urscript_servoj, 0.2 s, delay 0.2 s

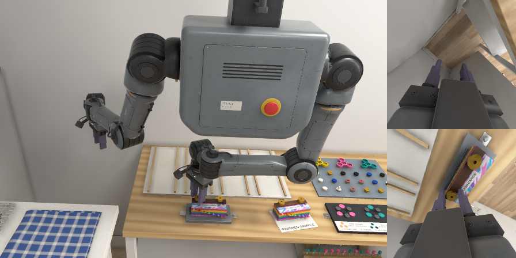R joints 4 2 -87 93 64 -94 74, 153 89 838, 0 0 -100, -78 -63 0, 34. L joints 18 13 35 67 -24 -89 -65, 466 527 851, 0 0 -100, -80 -60 0, 47. Torso joints 558. Base. Camera -809 143 1692, 86 -2 -51, 0 -100 5
servoj([0.0677, 0.0292, -1.5183, 1.6311, 1.1210, -1.6469, 1.2880]) # right
rq_move(164) # right
servoj([0.3070, 0.2305, 0.6028, 1.1695, -0.4213, -1.5448, -1.1415]) # left
rq_move(127) # left
set_torso([0.558])
set_base([0.000, 0.000, 0.0000])

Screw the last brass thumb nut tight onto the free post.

servoj([0.0325, 0.0801, -1.4384, 1.6903, 0.7371, -1.6293, 0.7762]) # right
